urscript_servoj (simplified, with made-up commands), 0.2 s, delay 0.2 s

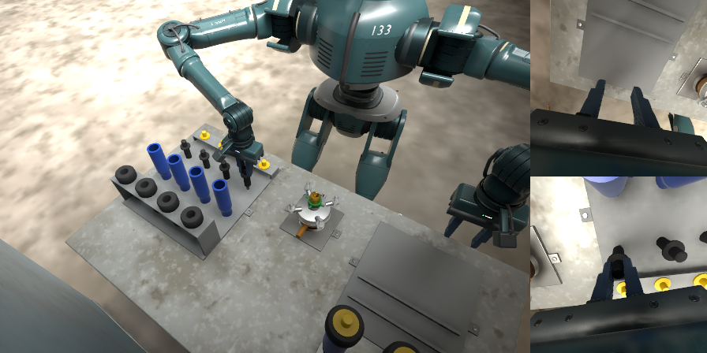R joints 87 50 -109 119 -102 73 -109, 375 -194 823, 0 -1 -100, 0 -100 1, 16. L joints 101 73 -100 108 -87 89 -147, 416 366 950, 1 0 -100, -4 -100 0, 40. Torso joints 365. Base. Camera 868 186 1537, -54 -34 -77, -48 88 -5
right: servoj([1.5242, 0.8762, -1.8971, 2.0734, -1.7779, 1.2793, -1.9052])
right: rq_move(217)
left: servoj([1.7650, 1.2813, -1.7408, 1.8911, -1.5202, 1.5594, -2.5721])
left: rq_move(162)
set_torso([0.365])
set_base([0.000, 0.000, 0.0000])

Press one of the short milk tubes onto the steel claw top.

right: servoj([1.5973, 0.6672, -1.7850, 2.0048, -1.6332, 1.3923, -1.7987])
right: rq_move(236)
set_base([0.000, 0.000, -0.0002])
